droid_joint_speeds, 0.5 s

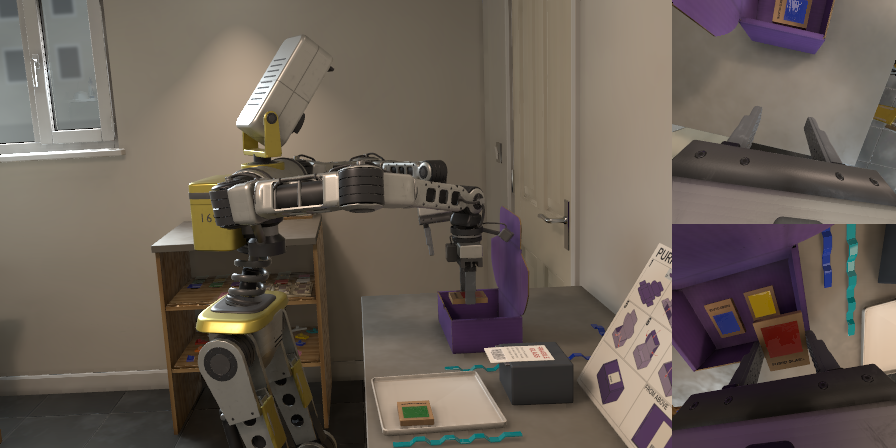R joints 98 17 -108 74 102 -78 41, 517 -77 121, -1 0 -100, 22 -98 0, 57. L joints 82 65 -81 110 91 -78 -33, 441 243 151, 14 -24 -96, -97 -21 -9, 60. Torso joints 460. Base. Camera 614 -1615 565, -24 96 -18, 97 23 -6

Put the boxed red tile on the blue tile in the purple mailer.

[-0.17, -0.71, 0.07, -0.68, 0.00, -0.05, 0.05, 0.51, 0.00, 0.00, 0.00, 0.00, -0.01, 0.00, 0.01, 0.45, 0.003, 0.000, 0.000, 0.000]
